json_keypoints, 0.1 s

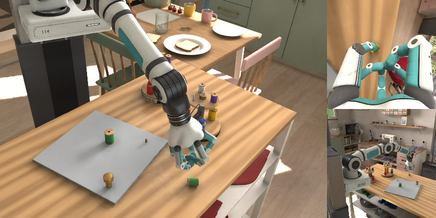R 856 185 88, 28 23 -93, 87 -48 14, 26, tips 0 -38 151, 26 -8 108, 7 9 124, -8 11 128, -3 -1 119. Base. Camera 1370 -234 754, -69 41 -59, 48 88 5
{"arm": {"points": [822.1, 157.9, 200.4, 835.8, 196.3, 85.2, 875.6, 174.3, 91.8], "thumb": [0.0, -37.7, 151.3], "index": [25.6, -8.1, 108.1], "middle": [7.4, 9.3, 124.1], "ring": [-8.0, 10.9, 128.1], "little": [-3.5, -1.5, 119.2]}, "base": [0.0, 0.0, 0.000]}

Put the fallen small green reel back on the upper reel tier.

{"arm": {"points": [821.9, 157.0, 180.9, 837.4, 195.6, 66.1, 876.0, 174.3, 72.8], "thumb": [0.0, -34.7, 150.3], "index": [25.7, -8.2, 108.0], "middle": [7.2, 9.0, 125.3], "ring": [-7.8, 10.7, 129.1], "little": [-0.9, -0.2, 116.4]}, "base": [-0.1, -0.2, 0.000]}
